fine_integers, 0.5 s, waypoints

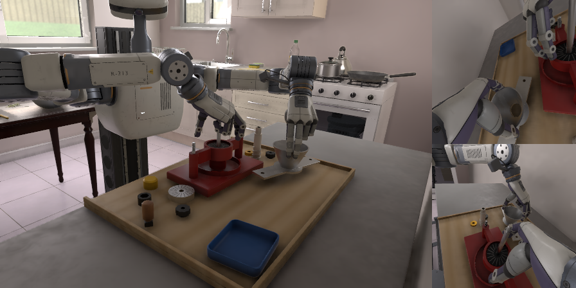R 468 -38 965, -28 25 -93, 68 73 -1, 91, tips 15 -6 124, 24 99 125, 6 100 126, -10 40 66, -21 40 59. L 600 112 931, -2 1 -100, -61 79 3, 87, tips 15 4 124, 24 -99 125, 7 -98 125, -10 -43 56, -22 -42 51. Base. Camera 1004 -589 1210, -66 67 -34, 70 71 3
46765,-3761,96475,-10229,-25838,-1896,9075,1461,-628,12446,2427,9924,12546,621,9971,12562,-983,4047,6560,-2111,3954,5933,60021,11152,93148,10069,-29557,-327,8745,1541,396,12447,2380,-9945,12515,654,-9752,12520,-996,-4288,5588,-2189,-4217,5085,0,0,0

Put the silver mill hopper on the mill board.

46568,-3112,92981,-10233,-25834,-1961,7312,1461,572,12446,2327,8724,12546,621,8871,12563,-985,4048,6575,-2084,3957,5935,60056,11163,90791,10001,-29611,-337,9241,1525,777,12438,2406,-10306,12514,621,-10146,12556,-1008,-4313,5578,-2121,-4136,5150,1,4,0
